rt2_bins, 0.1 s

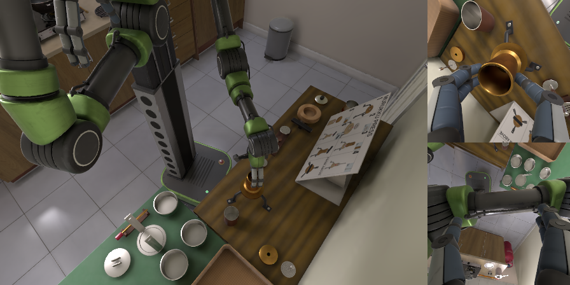R 111 -395 1627, 0 0 -100, 18 -98 0, 126, tips 0 -75 146, 12 74 147, -12 74 147. L 471 -281 1045, 14 -28 -95, -44 84 -31, 52, tips 0 35 145, 12 -35 146, -12 -34 147. Base. Camera 516 -705 1901, -25 50 -83, 91 41 -3

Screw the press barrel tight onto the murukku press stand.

0 128 128 128 128 128 128 0 128 128 128 128 128 128 128 128 128 128 128 128 128 128 85 180 128 128 128 128 128 128 128 128 128 128 128 128
